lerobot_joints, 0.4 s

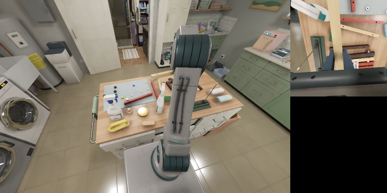R joints 15 24 -12 82 5 75 56, 547 -217 320, 0 0 -100, 99 11 0, 19. Torso joints 596. Base. Head -14 48. Camera 0 131 725, 65 -16 -74, -24 -97 0
{"j1.pos": 15.3, "j2.pos": 23.8, "j3.pos": -12.4, "j4.pos": 81.9, "j5.pos": 5.3, "j6.pos": 74.8, "j7.pos": 55.6, "grip.pos": 17, "t1.pos": 595.7, "forward.pos": 0.0, "left.pos": 0.0, "turn_left.pos": 0.0, "pan.pos": -14.1, "tilt.pos": 48.0}

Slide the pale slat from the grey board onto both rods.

{"j1.pos": 24.1, "j2.pos": 22.9, "j3.pos": -15.3, "j4.pos": 82.9, "j5.pos": 6.4, "j6.pos": 75.0, "j7.pos": 45.7, "grip.pos": 9, "t1.pos": 595.7, "forward.pos": 0.0, "left.pos": 0.0, "turn_left.pos": 0.0, "pan.pos": -14.1, "tilt.pos": 48.0}
